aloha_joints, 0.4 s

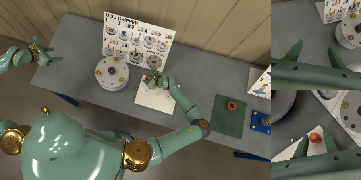R joints 71 64 -88 101 -98 42 -39, 510 -251 904, 35 52 -78, 83 -56 -1, 38. L joints 113 71 -103 119 -106 59 -5, 506 251 1109, 50 -41 -76, -63 -78 0, 66. Torso joints 350. Base. Camera 106 -219 2007, 28 3 -96, 13 -99 1
[1.979, 1.241, -1.790, 2.077, -1.859, 1.036, -0.092, 0.60, 1.247, 1.114, -1.537, 1.759, -1.708, 0.735, -0.674, 0.35, 0.350, 0.000, 0.000, 0.000]

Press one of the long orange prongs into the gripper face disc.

[1.979, 1.241, -1.790, 2.077, -1.859, 1.036, -0.092, 0.60, 1.248, 1.114, -1.536, 1.756, -1.702, 0.738, -0.682, 0.10, 0.350, 0.000, 0.000, 0.000]
